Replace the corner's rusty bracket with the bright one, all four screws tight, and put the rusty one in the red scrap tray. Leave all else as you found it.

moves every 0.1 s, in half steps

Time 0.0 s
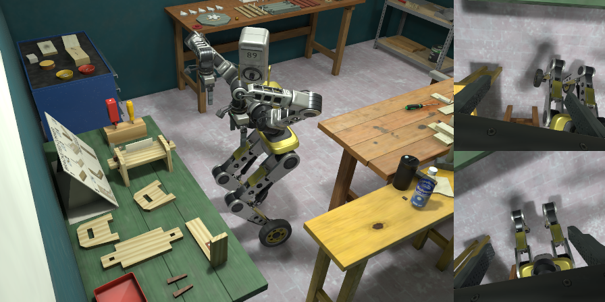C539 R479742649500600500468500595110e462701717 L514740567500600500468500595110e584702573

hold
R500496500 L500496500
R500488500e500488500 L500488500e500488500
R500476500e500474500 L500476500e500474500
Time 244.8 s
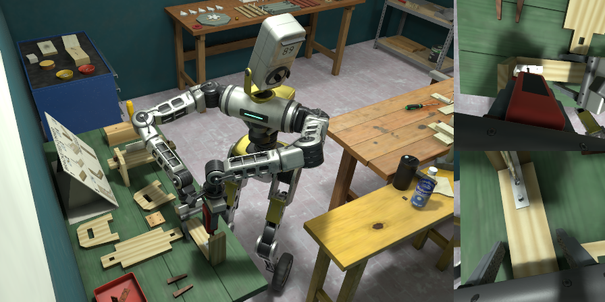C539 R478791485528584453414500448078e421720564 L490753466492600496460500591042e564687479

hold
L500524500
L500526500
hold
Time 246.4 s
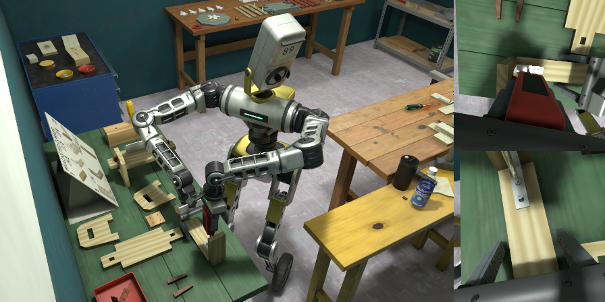C539 R479791485528584453414500448078e421720564 L490754466492600496459500591042e564688479

hold
hold
hold
L500532500
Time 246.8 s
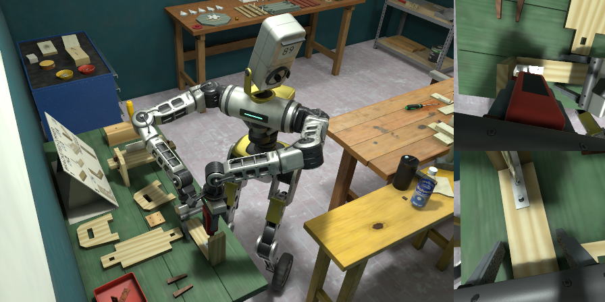C539 R479791485528584453414500448078e421720564 L490755466492600496459500591042e564688479

L500540500
L500542500
L500544500
R499504496502500499500
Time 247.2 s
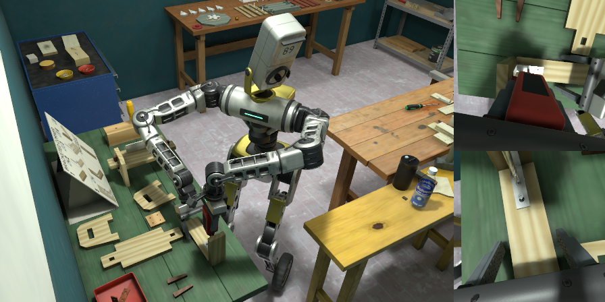C539 R479791485528584453414500448078e421720564 L490755466492600496459500591042e564689479

hold
hold
L500544500
hold
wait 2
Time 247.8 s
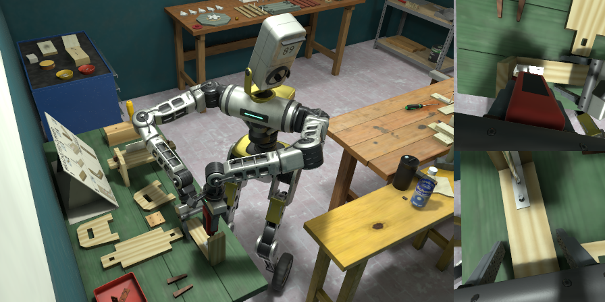C539 R479791485528584453414500448078e421720564 L490755466492600496457500590042e564689479

L500532500
L500520500
L500508500
L500496500
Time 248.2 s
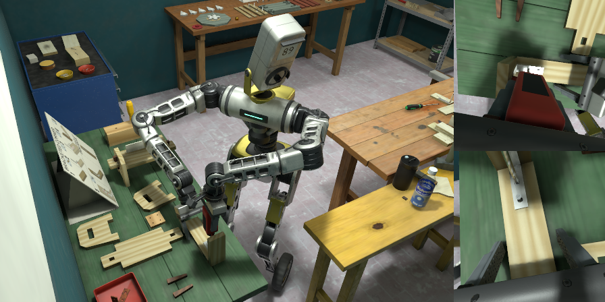C539 R478792485529584454414501448078e421720564 L490755466492600496459500591042e564689479

L497478503e499484504
L494462510
L484468527
L477490537
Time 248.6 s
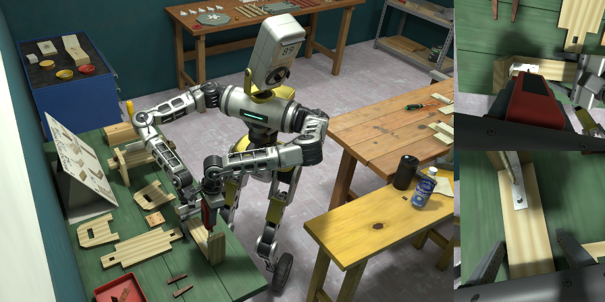C539 R478791485528584454414501448078e421720564 L488750470492600497460500592042e564686480

L482500527
L492498510
hold
hold
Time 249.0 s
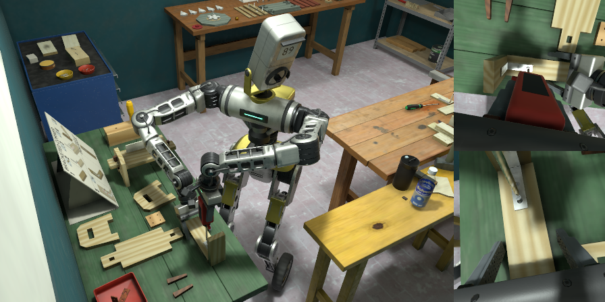C539 R478791485528584454414501448078e421720564 L486750472492600497460500592042e561685481

L501504502
L502508501
L502508501
L502506499
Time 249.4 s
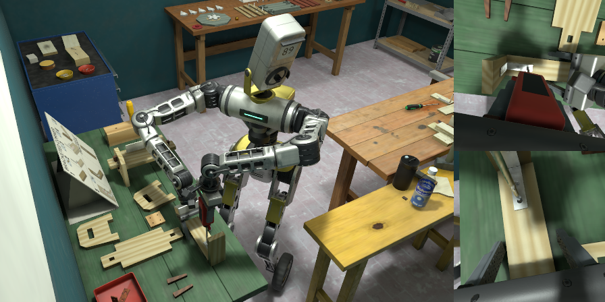C539 R478791485529584454414501448078e421720564 L486752472492600497460500592042e562686481

L500506500
L500506500
L500506500
hold
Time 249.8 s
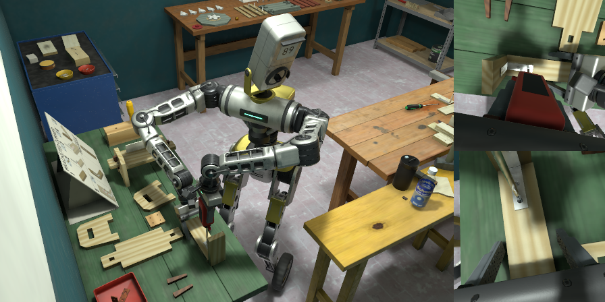C539 R479791485528584454414501448078e421720564 L486752472492600497460500592042e562686480

hold
hold
hold
hold
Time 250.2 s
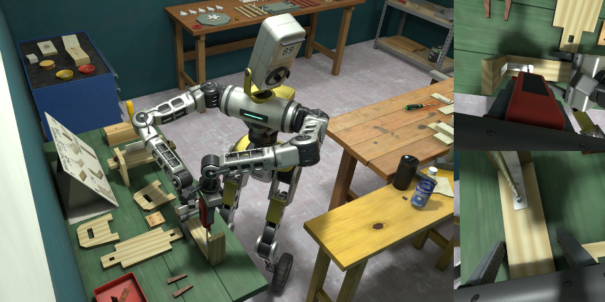C539 R479791485529584454414501448078e421720564 L486752472492600497460500592042e562686480

hold
L500504500
L500508500
L500512500
L500516500
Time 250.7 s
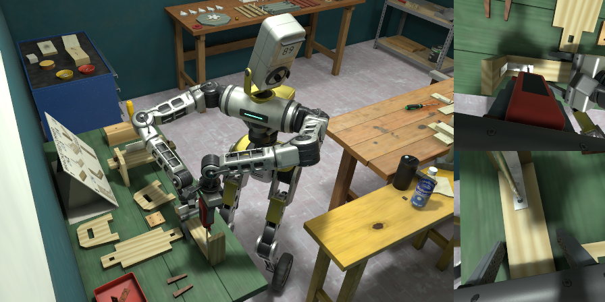C539 R479791485528584454414501448078e421720564 L486752472492600496460500592042e562687480

L500518500
L500520500
L500522500
L500524500
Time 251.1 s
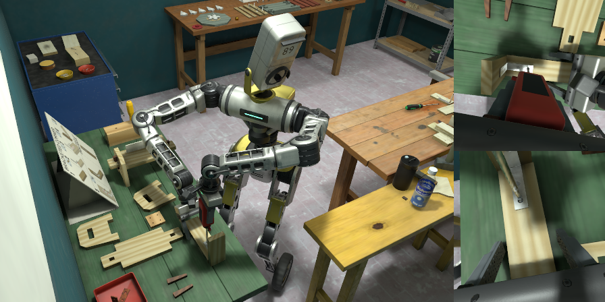C539 R479791485528584454414501448078e421720564 L486753472492600496460500591042e562687480

L500524500
L500526500
hold
L500526500
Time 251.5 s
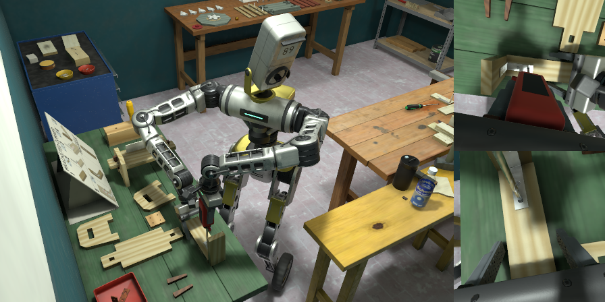C539 R479791485528584454414501448078e421720564 L486753472492600496459500591042e561687480

L500526500
L500526500
L500528500
hold
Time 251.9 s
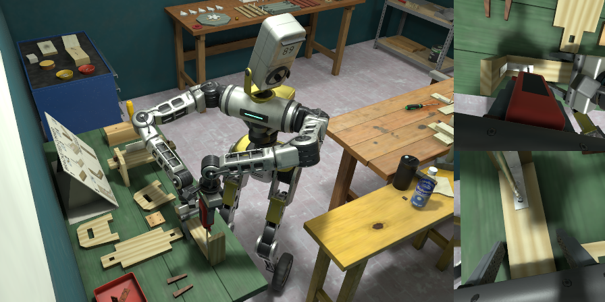C539 R479791485528584454414501448078e421720564 L486753472492600496459500591042e561687480

L500528500
L500528500
L500528500
L500528500502502499500
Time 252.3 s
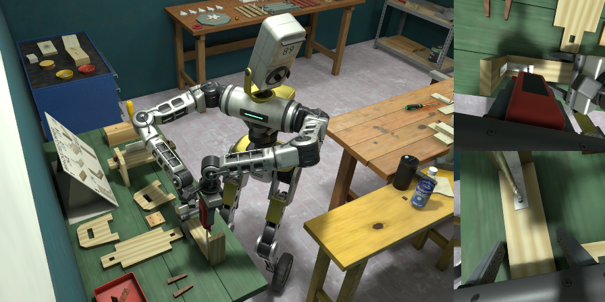C539 R479791485528584454414500448078e421720564 L486754472492600496459500591042e561687480

hold
hold
L500526500
hold
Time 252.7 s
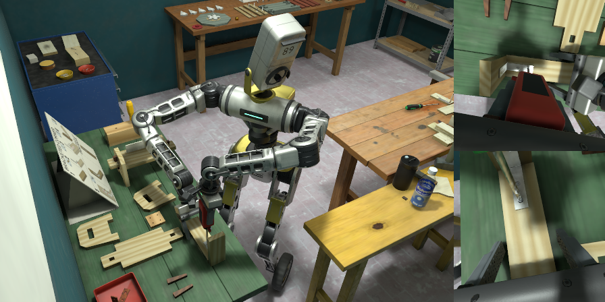C539 R479791485528584454414501448078e421720564 L486754472492600496459500591042e561688480

hold
L500524500
hold
L500528500
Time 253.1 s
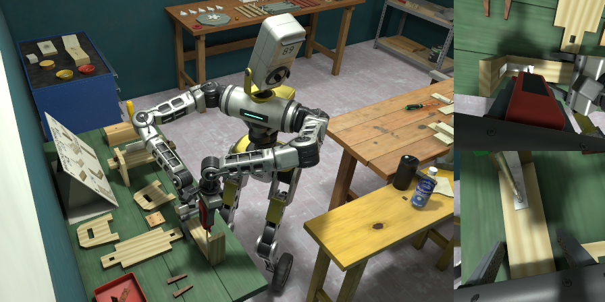C539 R479791485528584454414501448078e421720564 L486755472492600496459500591042e561688480

L500536500e496510499
L500542500
L500544500
hold
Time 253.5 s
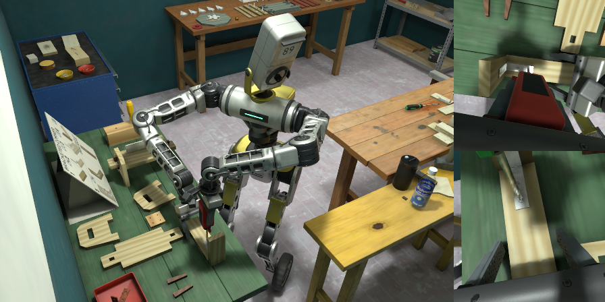C539 R479791485528584453414500448078e421720564 L486755472492600496459500591042e561687480

hold
L500544500
hold
L500544500
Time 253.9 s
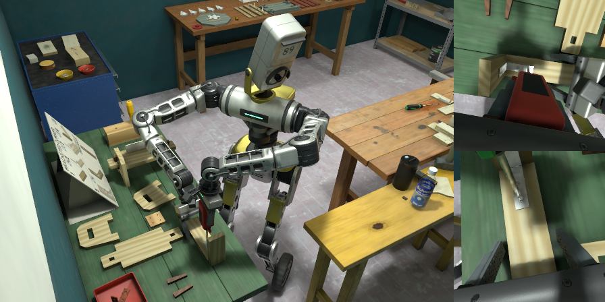C539 R479791485528584453414500448078e421720564 L486755472492600496457500590042e561687480

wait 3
L500534500
L500522500
L500508500
L500496500
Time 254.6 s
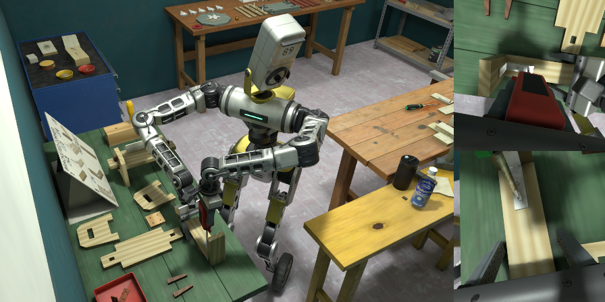C539 R479791485528584454414501448078e421720564 L486755472492600497458500591042e561688480

L500480500
L500462500
L500450500
L500454500e502474508
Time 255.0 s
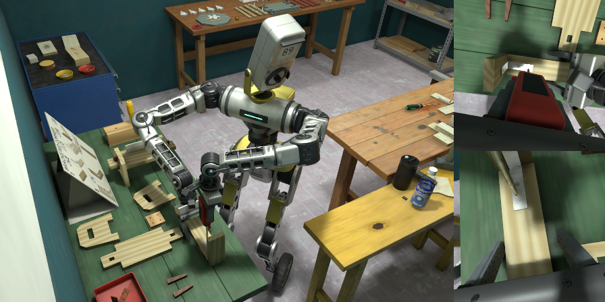C539 R478791485529584454414501448078e421720564 L486749472492600497460500592042e562685481

L500470500
hold
hold
hold
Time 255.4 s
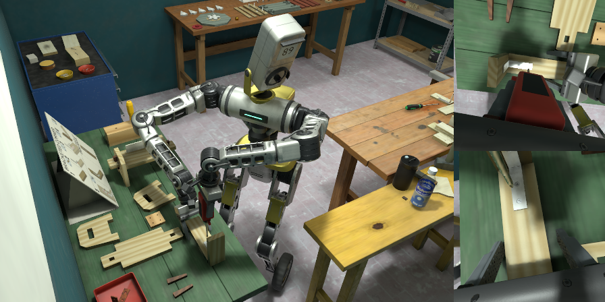C539 R478791485529584454414501448078e421720564 L486745472492600497460500592042e562683482

R501478502 L500454500
R497456503 L503410497500494500500
R481452507503500503500 L511390487500480500500
R461468517507500504500 L519402472500462500500e507456519
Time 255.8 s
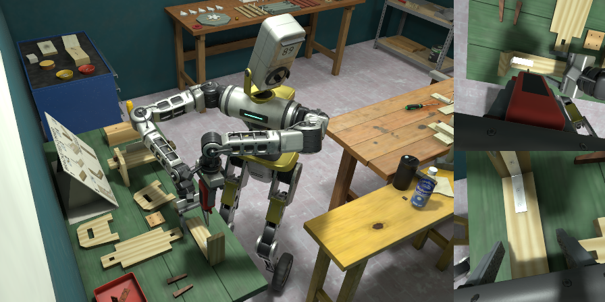C539 R477784486528584454414500448078e420716565 L487731471492600497454500589042e563677484

R434484524512500507500 L529420453500440500500e511460518
R418494532517500510500 L538438442500422500500e514470513
R410498534518500512500 L545456434500412500500e512480507
R408498537517500510500 L546468432500410500500e510486506
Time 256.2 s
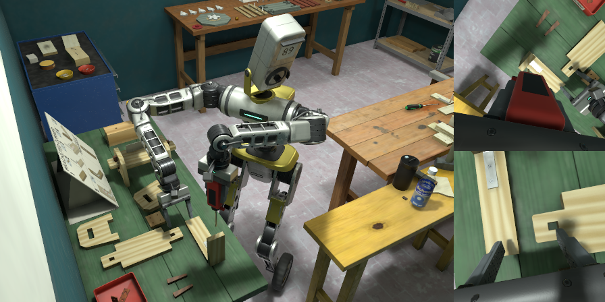C539 R459782493521591465414500448078e416711573 L496716458496600493411499546042e565671486

R408498537517500510500 L547476434500412500500e503492503
R408498537518500512500 L545478434498412499500e497498503
R412498534518500512500 L545480436499410498500e490502503
R421498531517502510500 L542482441500416500500e484504502
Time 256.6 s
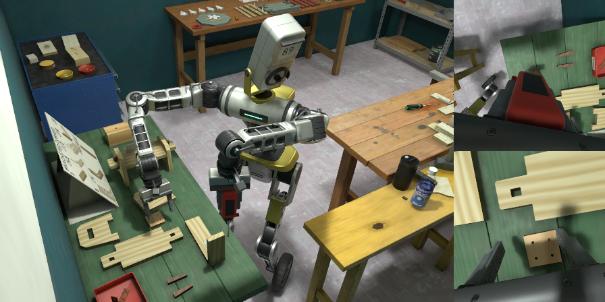C539 R439781500514596477414500448078e414709580 L506712444501600492402500483042e565670487

R452500521 L525488462498448501500
R481500507 L509494487
R498500501
L500498500500500500500
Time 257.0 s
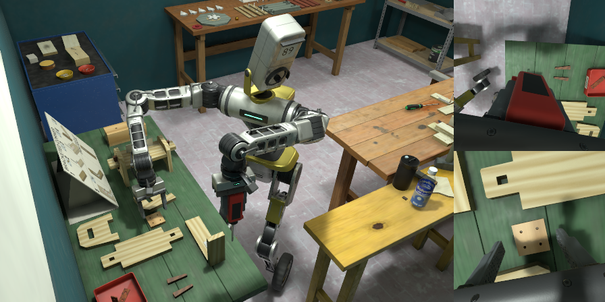C539 R435781502513597479414500449078e413708581 L508711441502600491405500468042e563671487

hold
hold
hold
hold
R500526500
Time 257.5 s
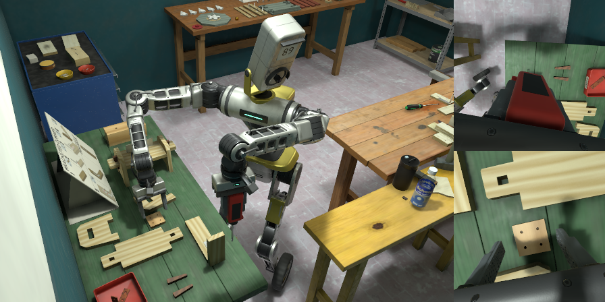C539 R435782502512597479414500449078e413708581 L508711440502600492405500468042e563671487

R498550501500498500500
R498558501
R500546500
R501526502
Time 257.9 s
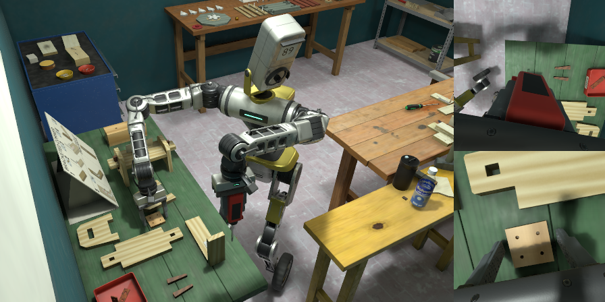C539 R435792502513597480414500448078e414713579 L508711440502600492405500468042e563671487

hold
R500500500
R500500500501500502460
R500500500501500502460
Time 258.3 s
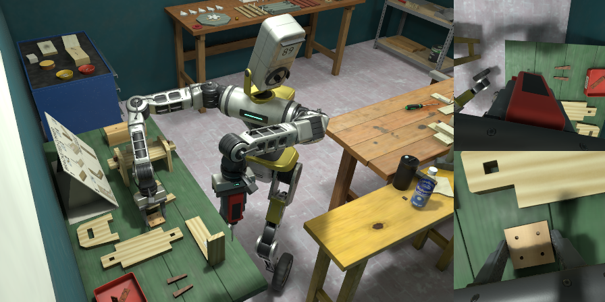C539 R435793502512597480414500448060e414713579 L508711440502600492405500468042e563671487

R500498500500500500460
R500500500500500500490
R500500500500500500490e501494496
R500500500500500500490
hold
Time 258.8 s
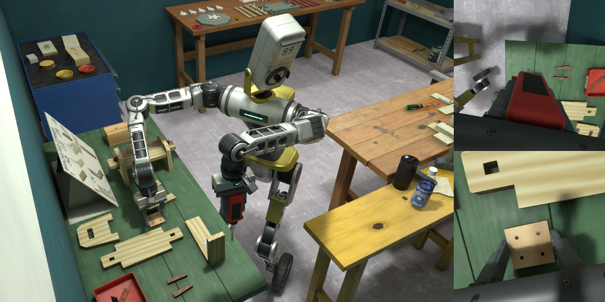C539 R435793502512597480414500448059e414712579 L508711440502600492405500468042e563670487

hold
hold
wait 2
R500476500
R502448499
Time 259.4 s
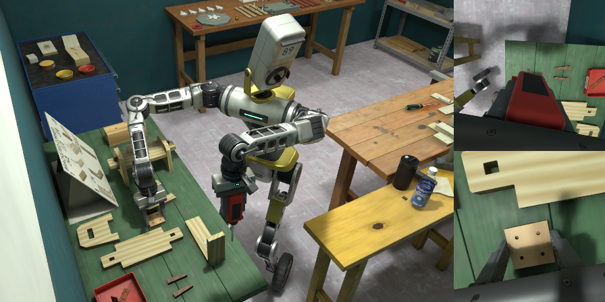C539 R435791502512597480414500448059e414712579 L508711440502600492405500468042e563671487

R502418499
R500402500499500498500
R500392500e497454519
R499394504500502500500
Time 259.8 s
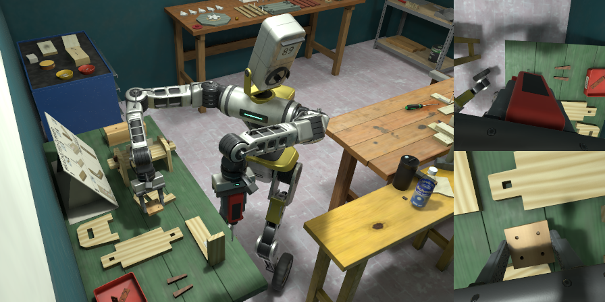C539 R435772502513597479414500449059e413705583 L508711440502600492405500468042e563671487

R496396518
R491404536500506500500
R482428563502510499500
R477452585502512499500
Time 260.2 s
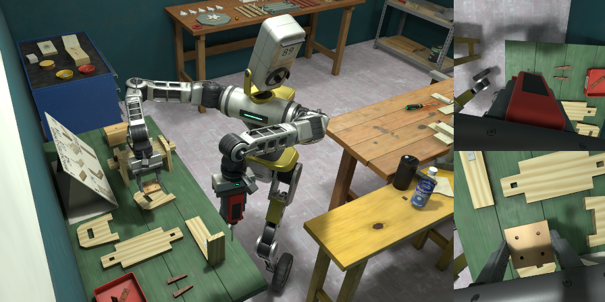C539 R433752509511597479412500452059e412699592 L508711440502600492405500468042e563671487

R474476596500514500500
R471492603500516500500
R470500605502516499500
R470502605502516499500
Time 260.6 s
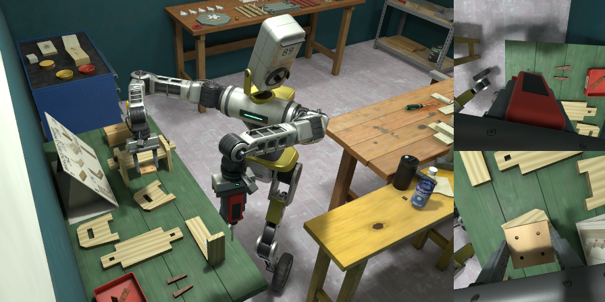C539 R428749528509597477408499461059e413703614 L508711440502600492405500468042e563671487

R472502605500516500500
R472502605500516500500
R472502605502516499500
R470500603502516499500
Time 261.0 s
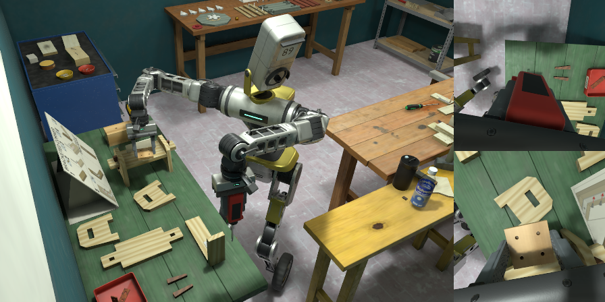C539 R421749553506597476404500474059e421710636 L508711440502600492405500468042e563671487

R470500603502516499500e559544582
R470502605500516500500e568546577
R472502605500516500500e569542564
R472500605502518499500e569536558
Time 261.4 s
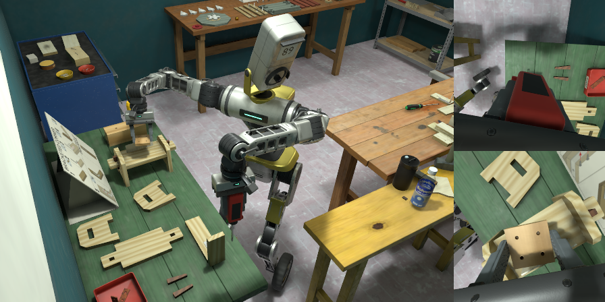C539 R415749575503597475401500485059e435719653 L508711441502600492405500468042e563671487

R470502605502518499500e570520552
R470504605502516499500e572500551
R471514603502516499500e573482549
R472526596500514500500e571488541
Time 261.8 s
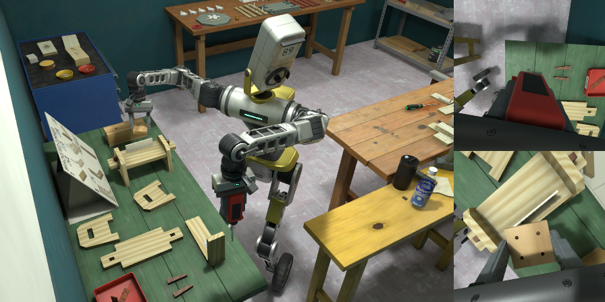C539 R409750597501597476400501498059e450721664 L508711441502600492405500468042e563671487

R477546578500512500500e559504528
R484566558500510500500e546514517
R490580532e531518508
R496586516e522516505
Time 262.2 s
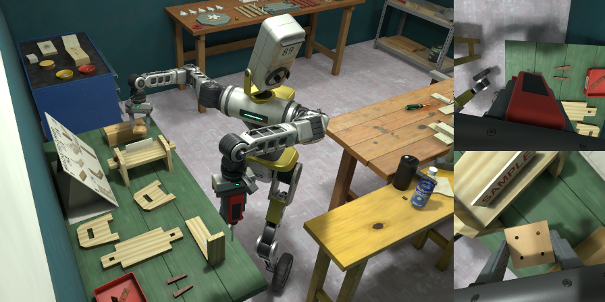C539 R406763609500597475400501504059e461723668 L508711440502600492405500468042e563671487

R499588504e515516502
R501590502e510518499
R500590500e499504498
R500582500e490480501
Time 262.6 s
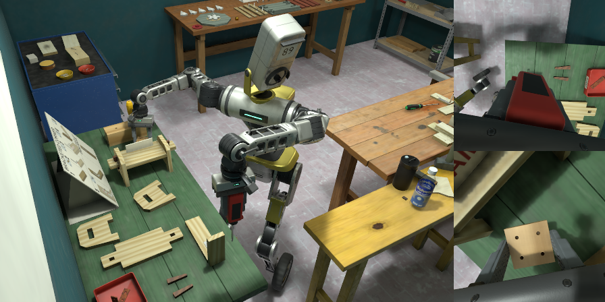C539 R405782610500597475400501504059e462725668 L508711441502600492405500468042e563671487

R500550500e490476503
hold
R501500502
hold
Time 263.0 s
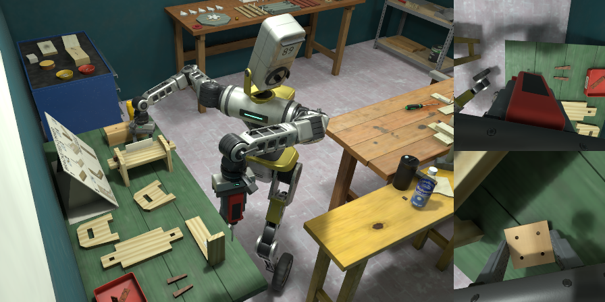C539 R405789610499597475400500504059e461722668 L508711440502600492405500468042e563671487

R500502500
R500510500502502501500
R500518500e492486500
R500518500e490480501
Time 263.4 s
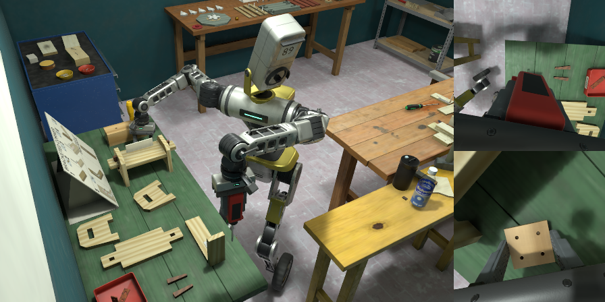C539 R405791610498597476400500505059e460721668 L508711440502600492405500468042e563671487

R500514500500500500517e492484500
R500506500
hold
hold
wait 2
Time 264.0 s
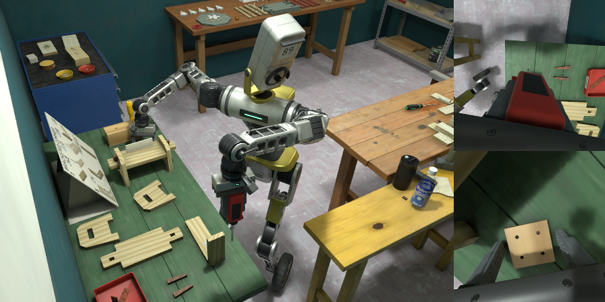C539 R405793610498597477400500505076e459719668 L508711440502600492405500468042e563671487

R500458500
R500416500
R500398500e510480506
R500398500e510486506
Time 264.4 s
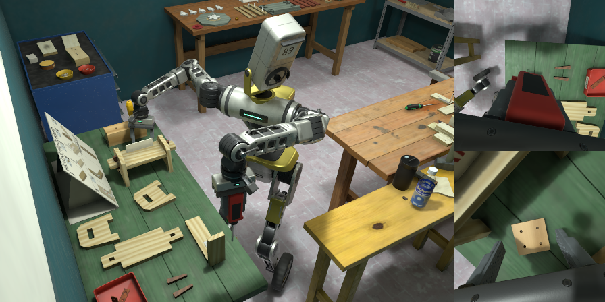C539 R405781610498597477400499505076e461716669 L508711440502600492405500468042e563671487

R500398500e505482505
R500398500e499478502
R502398499e494482500
R501398496e487484497
